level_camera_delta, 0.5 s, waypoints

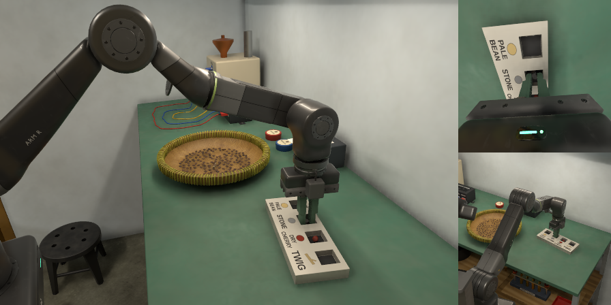R 151 442 598, 0 100 0, 99 0 11, 11. Camera 467, -2 42 91, 100 5 0

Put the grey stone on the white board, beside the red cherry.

R500500498500500500503
